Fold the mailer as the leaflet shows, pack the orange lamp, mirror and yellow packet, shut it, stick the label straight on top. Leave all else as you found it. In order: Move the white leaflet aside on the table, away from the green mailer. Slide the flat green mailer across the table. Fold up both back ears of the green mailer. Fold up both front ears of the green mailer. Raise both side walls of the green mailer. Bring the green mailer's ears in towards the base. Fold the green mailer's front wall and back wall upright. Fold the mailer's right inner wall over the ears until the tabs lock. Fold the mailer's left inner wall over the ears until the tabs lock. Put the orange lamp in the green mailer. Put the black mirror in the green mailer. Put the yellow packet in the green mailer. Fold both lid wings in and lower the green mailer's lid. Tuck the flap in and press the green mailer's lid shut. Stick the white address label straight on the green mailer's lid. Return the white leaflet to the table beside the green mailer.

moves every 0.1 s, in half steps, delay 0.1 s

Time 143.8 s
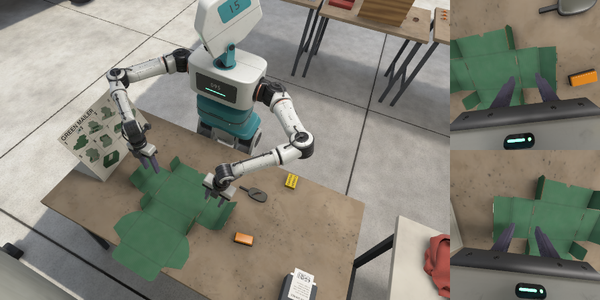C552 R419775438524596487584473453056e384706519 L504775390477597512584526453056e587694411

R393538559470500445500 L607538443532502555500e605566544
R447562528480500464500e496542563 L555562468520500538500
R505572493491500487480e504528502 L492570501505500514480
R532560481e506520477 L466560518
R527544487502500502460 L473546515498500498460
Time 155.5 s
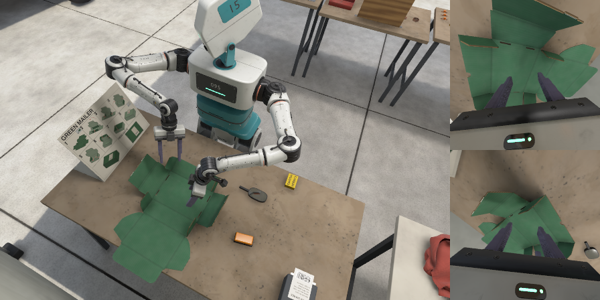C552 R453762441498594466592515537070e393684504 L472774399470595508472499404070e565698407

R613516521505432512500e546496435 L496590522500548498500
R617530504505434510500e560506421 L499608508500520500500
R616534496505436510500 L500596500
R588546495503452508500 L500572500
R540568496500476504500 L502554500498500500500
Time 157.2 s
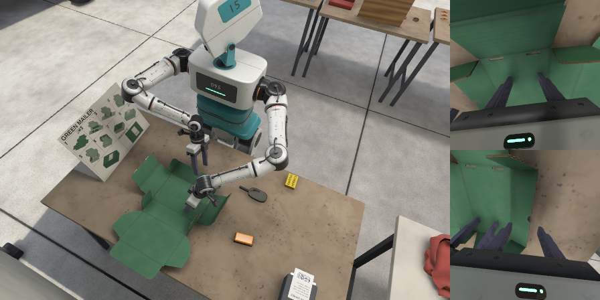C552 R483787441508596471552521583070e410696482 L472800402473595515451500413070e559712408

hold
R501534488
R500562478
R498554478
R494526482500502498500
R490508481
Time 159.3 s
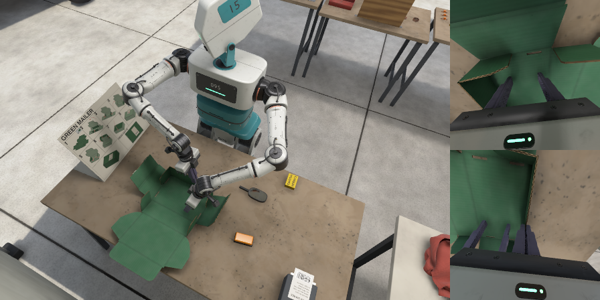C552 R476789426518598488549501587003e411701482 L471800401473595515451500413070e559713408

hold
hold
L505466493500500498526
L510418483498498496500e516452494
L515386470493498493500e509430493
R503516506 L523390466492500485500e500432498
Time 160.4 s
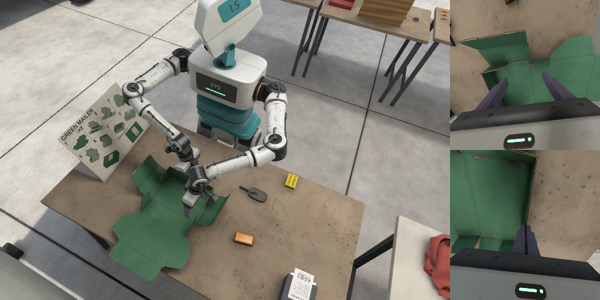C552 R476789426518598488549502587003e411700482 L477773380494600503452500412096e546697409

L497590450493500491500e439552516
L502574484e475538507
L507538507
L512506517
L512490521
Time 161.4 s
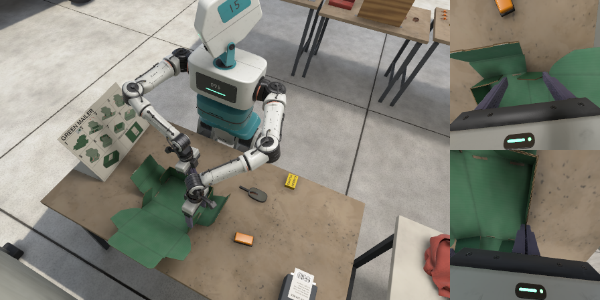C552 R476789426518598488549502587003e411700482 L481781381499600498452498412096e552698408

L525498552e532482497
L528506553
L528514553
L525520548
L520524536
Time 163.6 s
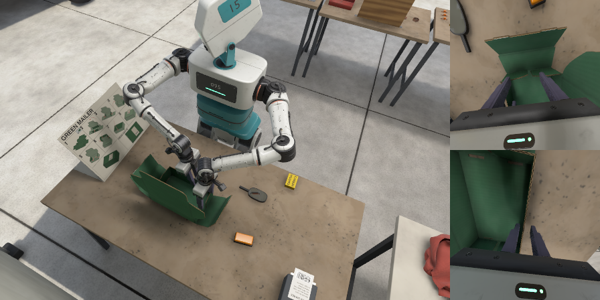C552 R476790426518598490549500587030e411702481 L490783398499600500452500413080e562696407

R462400506504520498500
R423418516510542495500e447450554
R390442523513560493500e437460571
R378456526513566493500
R376464527513568493500
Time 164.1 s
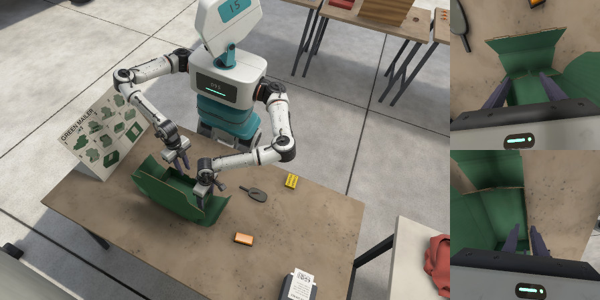C552 R457769431518598489577493563030e396689498 L490783398499600500452500413080e562696407

R376466527515568492500
R376468527515568492500e462486576
R374476527515568492500e469488571
R374492527516570494500e474498565
R374512529516570494500e480506556
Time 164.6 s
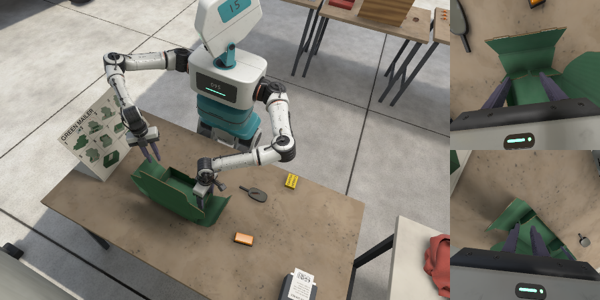C552 R423760439519598489598481502030e386687519 L490783398499600500452499413080e562696407

R384538526513564493500
R402570520511554493500
R431598511508538495500
R468620499502518496500e497546494
R507598485498504496510e502536482
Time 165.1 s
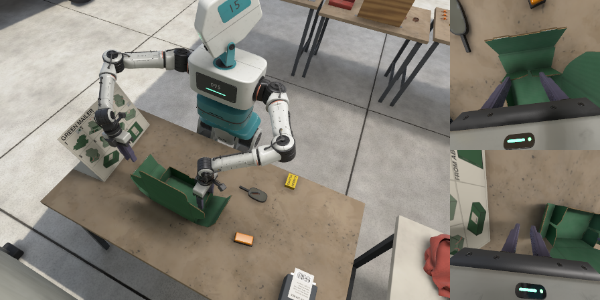C552 R398777445521597489585477453030e383697525 L490783398499600500452499413080e562696407

R543534467e509510467
R562478456500500502520
R556454458500500502500
R544452459496500500512
R540460454488502499500 L501518494500500498500
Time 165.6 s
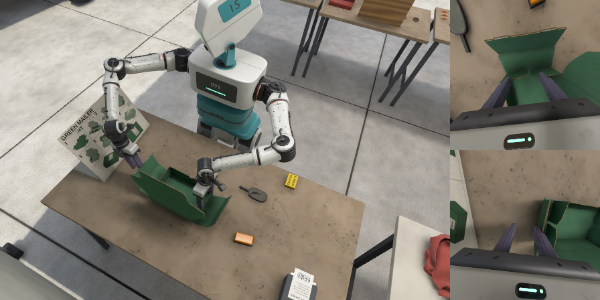C552 R408781437521597488585476453050e385696517 L490783398499600500452499413079e562696407

R540468444480504502505
R540478440476506504500e507484487
R542488435477508506500
R546500437475510509500
R548512443475508509500
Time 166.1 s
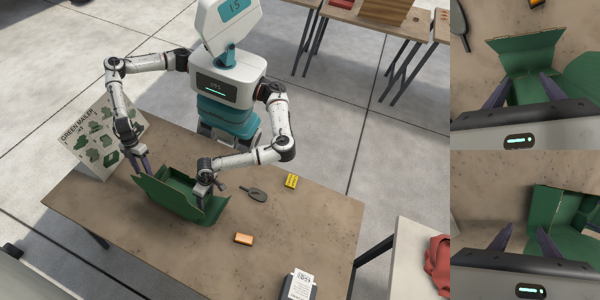C552 R421772421516594468583470454066e388692511 L489783398500600499452499413079e562696407

R545526451477508510500
R540536460477510510500
R537538468473510507500
R526530477476506504500e503520492
R513518489
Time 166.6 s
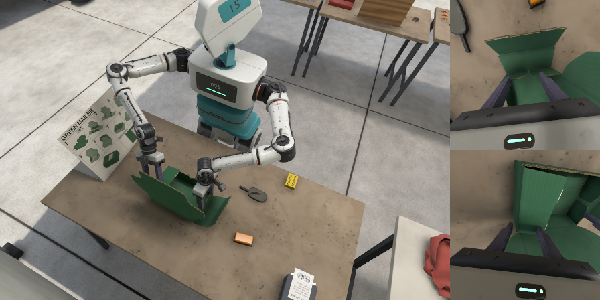C552 R432779411505585448583467454066e391695505 L489783398499600499452499413079e562696407

R503504494498502500500
hold
hold
R501520494502502522495
R499536490504504544485
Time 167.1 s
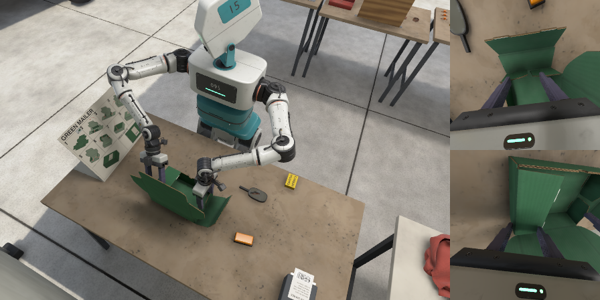C552 R433781410503583444582466454067e391696504 L489783398500600499452499412079e562697407

R499540490503506552500
R493536493497504547471
R490532497487502533500e532524463
R496530498480500518472 L500520498
R494530503477498512500
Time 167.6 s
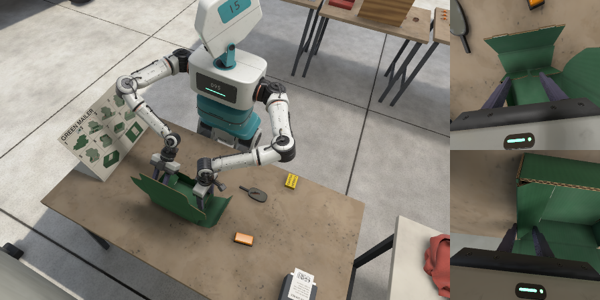C552 R430788409466573441587501450031e403701488 L490783398500600499452499413079e561696407

R490528503479500510490
R482526506483502510490
R481522506487502509488e495540511
R478514504489502509500e491536515
R478508502491502507500e491528515
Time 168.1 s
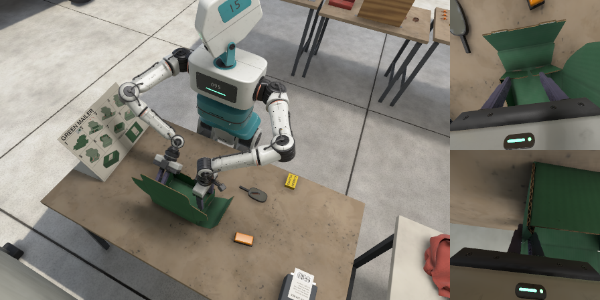C552 R429791410461556427588499452011e402711491 L490783398500600499452499413080e561696407

R476508500494504505500e493516511
R476508500498506504500e498510504
R478520500
R478534500
R480546500
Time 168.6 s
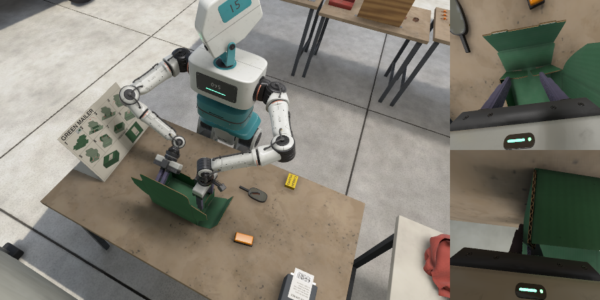C552 R429791410460551424588498452010e402714492 L489783398499600499452499412079e561696407

R482550502
R482556502
R482554502
R480550500
hold
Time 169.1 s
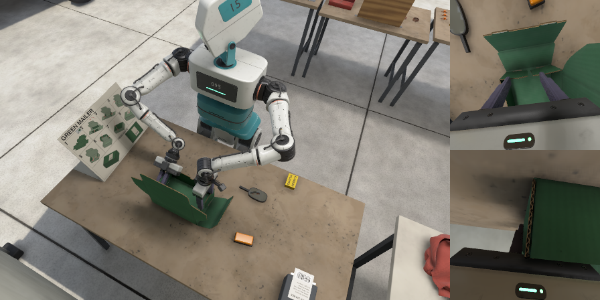C552 R428795410461555426588498452010e402716492 L489783398500600499452499412079e561696407

hold
hold
R478524496 L516466494502486500500
R478510496 L533418491504466502460e549454505
R479506496 L552402477506438503460
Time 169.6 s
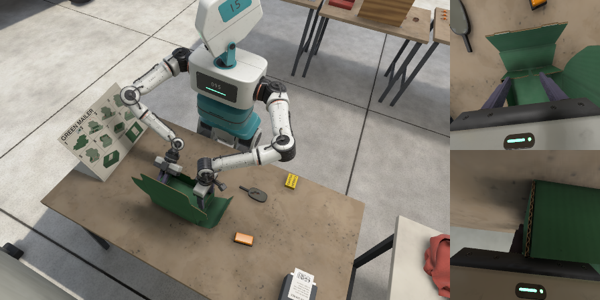C552 R429796410462557428588498452010e401716492 L492778398500600501459501409080e566692407

L571422471512414503460
L578448460515404505500
R483508494 L580470452517402504460e578494518
L575492442517402504475e568500519
L570516435515404505500e556514516
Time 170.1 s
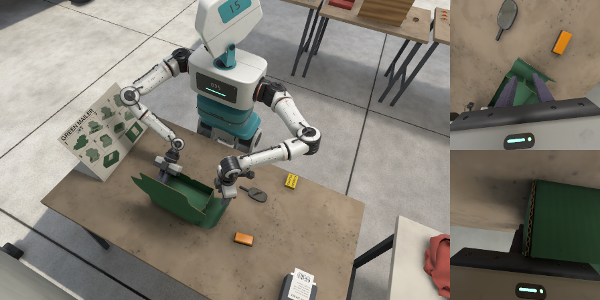C552 R428796410460556428587499451010e402716492 L512761388491599509539512409040e588688412

L562552435515412505500e541526512
L550584441513424505500
L524612461508454503500
R483508496 L498618484504484504510
L461564512
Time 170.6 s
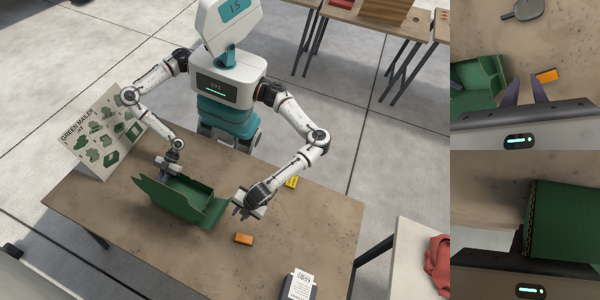C552 R428796410460556427587499451010e402716492 L524781374480597511585523453030e593699413

L435496529498502500520e471494489
L430458527e471474491
L442452520498500502524e475474492
L443458512497498506500
L434464507491496513505
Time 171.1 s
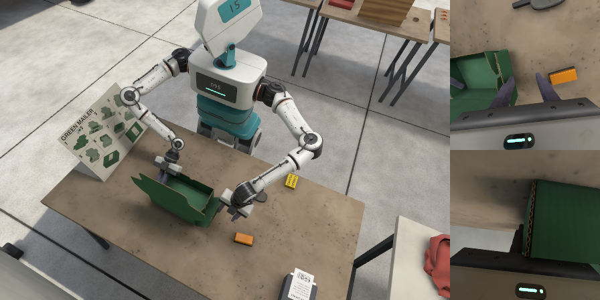C552 R428796410460556427587499451010e402716492 L510778380478597510585524453061e586695411

L428476503486494518500
L424484500482494518500
L422496504480492516500
L422506508480492516500
L433522511480492516500e477498494
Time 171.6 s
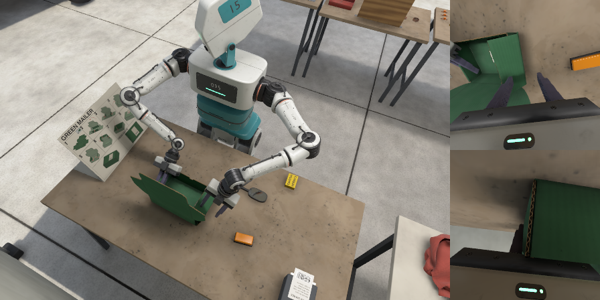C552 R428796410460556427587498451010e402716492 L490773381464593493583529453066e583694409

L441532514477492514500e477502494
L451536513478490516500e485514495
L461536512482492520500e492524497
L479524508491496513500e498520498
hold
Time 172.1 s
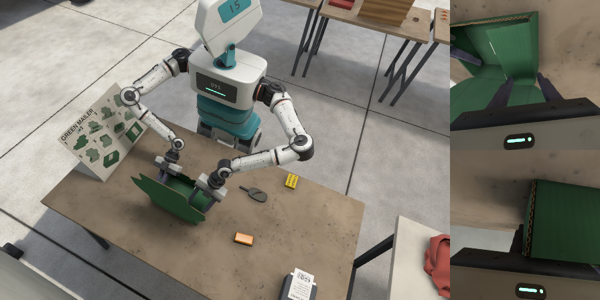C552 R428795410459556428587499451010e402716492 L477781385451583474582533454067e579697408

hold
hold
L495522494482498486495
L497538486465496473485
L498540484457496472500
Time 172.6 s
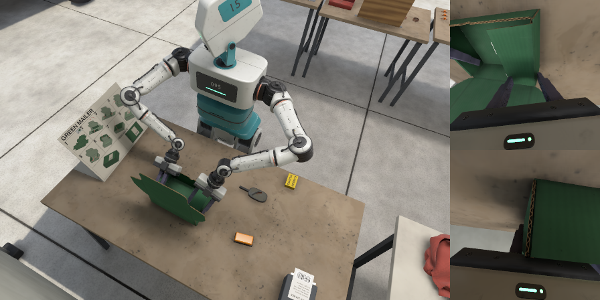C552 R428795410460556427587499451010e402716492 L476783385457583465584523452066e572699407

L503532486458496478471
L505526489465498492500e462530500
L500526496475502507490e488532501
L503530494477502512490
L505528493479500514490
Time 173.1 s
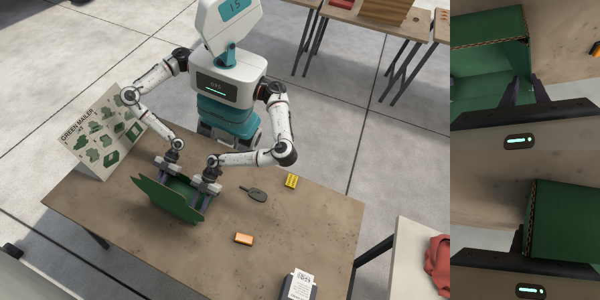C552 R427795410459555428587499450010e402716492 L478790381465569437587499451031e564707407

L509518491481500512478
L511516489485500510500
L509512489489500507500
L507506487490500505500
L507504485494500503500
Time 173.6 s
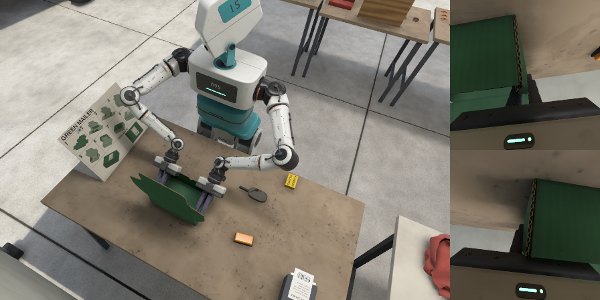C552 R427795410459555428587499450010e402716492 L480791380458555427587500450012e567714408

L505506485496498500500
L505518485
L505530487e492514503
L507544487e488516503
L507552489e486518503
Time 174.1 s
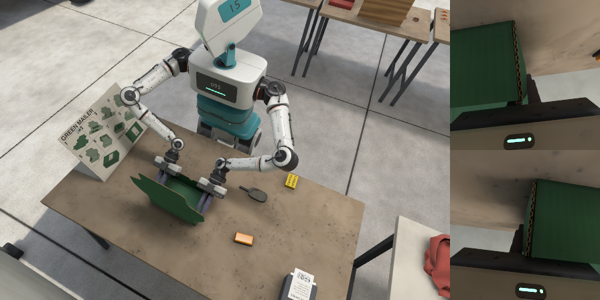C552 R427795410459555428587499450010e402716492 L480792379456550425587501450010e568717409

L505556491
L505554489
L505552487
hold
L503544486488500505500
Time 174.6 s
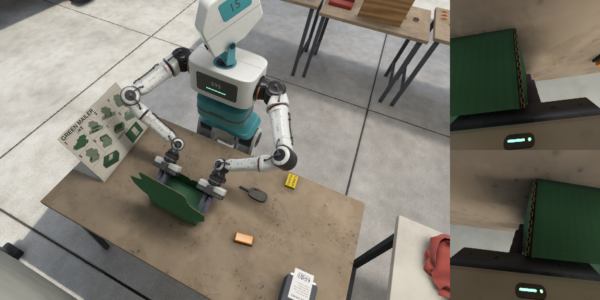C552 R427795410459555428587499450010e402716492 L480796380459556428587500451010e566716408

hold
hold
hold
R493512495493496507516 L505542485489500507516
hold
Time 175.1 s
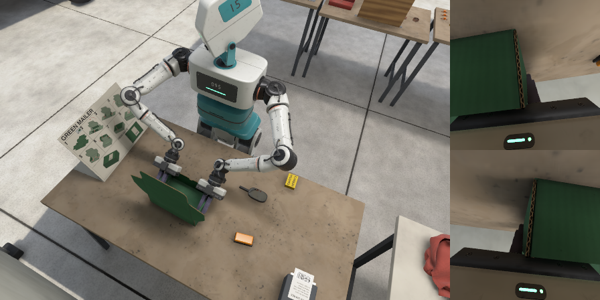C552 R427795410459555428587499450010e402716492 L480796380459556428587500450010e566716408

hold
hold
R494512497490498505500
hold
R492510499498500502500 L508532481
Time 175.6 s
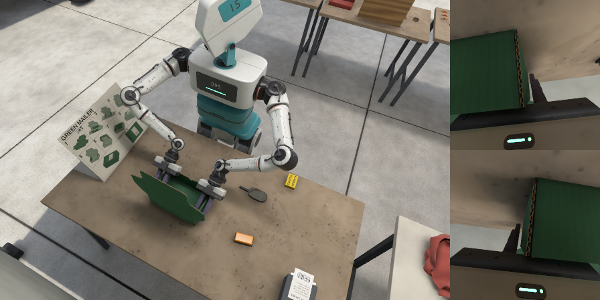C552 R427795410459554426587499451026e402716492 L479796380457557430586501449026e567715408

R496476502516502494500 L506492483494496499500
R501434508533504487500 L507448487505496493500
R512414521540500482500e472424523 L510416501517498486500e527434493
R520422536544494477500e471452533 L521424526534500478500e534442499
R514430537546484479519e473468533 L529436531542508474500e545452504
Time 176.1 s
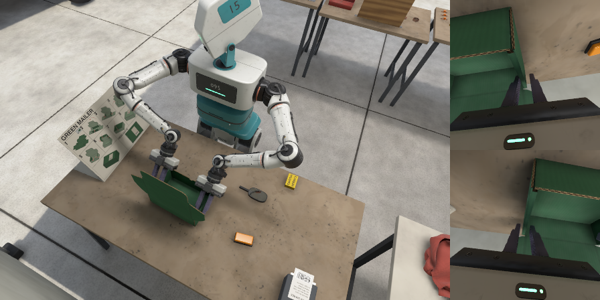C552 R430780415469579446587501451026e396703497 L482783382466573441587499450026e572704407

R501426530543464490500e486482518 L551448511537528470500e562444512
R492420525538446498500e481446532 L569456491529544473537e572436519
R486422520530438501500 L574468472520552480500e577448524
R479428512524436504500 L572480458511556487500e573474527
R477436512523434506500 L576496452505558489500
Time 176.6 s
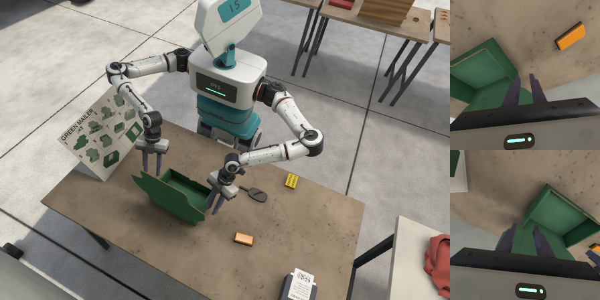C552 R428759421492594467600508498045e391691505 L500773378469591473560497420026e591691412

R477434510523434508500 L577506450503560490500
R475434511523434508500 L582512451503562490500
R468442503525430508500 L584522453503564490500
R459448492525428508500 L586532455503564488500
R453466477523430508500 L584536457503562488500e485514491
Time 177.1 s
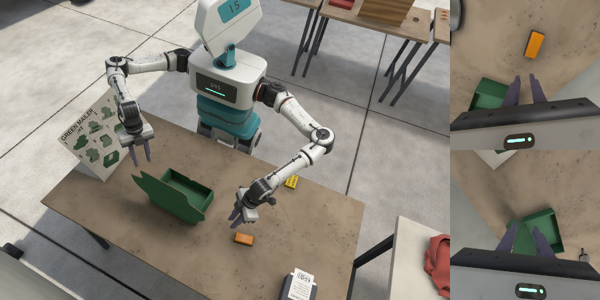C552 R421743422501599484584508554045e393685504 L520776366468594493513497401035e599695416

R446484461521434508500 L578534460503558490500
R448496461517446506500 L567528465503548492500
R470502477511470505500 L536516480501528494500
R489502493502490504500 L512504495
L500498500
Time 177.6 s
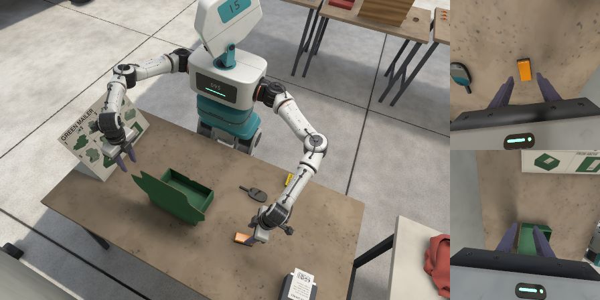C552 R410739415501600501550499586045e405684489 L536783358475596508472500404063e594700413

hold
R498502498
hold
L500502498
hold
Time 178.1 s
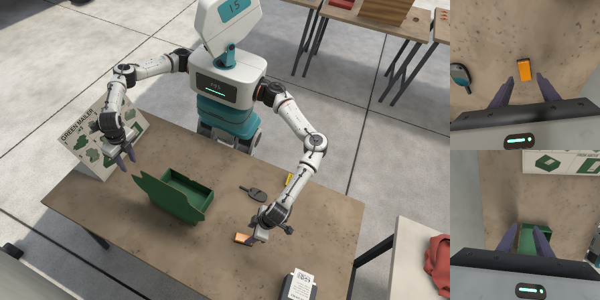C552 R410739415500600500551500586045e405684489 L536783358475597507473500404063e594700413

hold
hold
L486554505500498500497
L475602509500496500500
L479590508
L488548503
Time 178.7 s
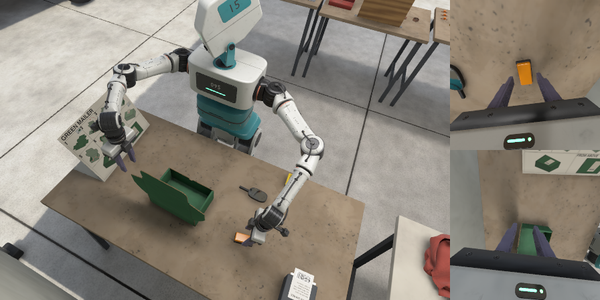C552 R410740415500600500551500586045e404684489 L532797359475597507474501403060e590706412

L496518502498500500497
hold
L502500500500500500497
L500500500
L500500500500500500497
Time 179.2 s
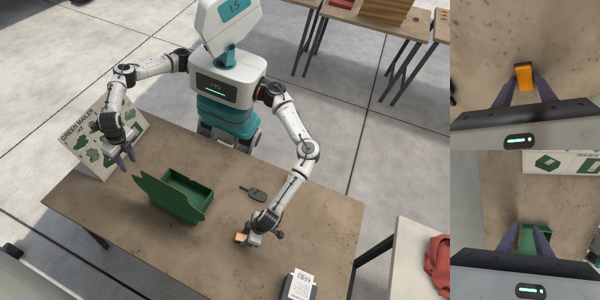C552 R410739415500600500551500586045e404684489 L532800359475597506474500403054e589707412

hold
L500500500500500500497
hold
L500500500500500500497
hold
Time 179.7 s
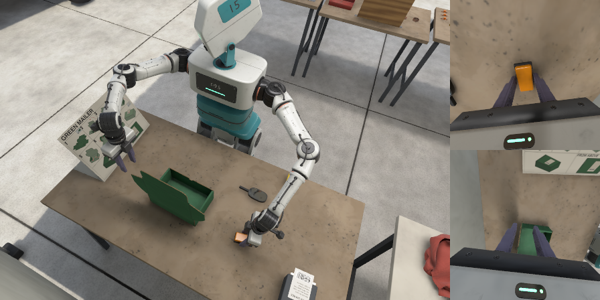C552 R410740415500600500551500586045e404684489 L532800359475597506474500403048e589708412

L500500500500500500497
hold
L500500500500500500497
L500494500500500500497e500488500
L500462500500500500497
L498432500500500500497
L500448500500500500497
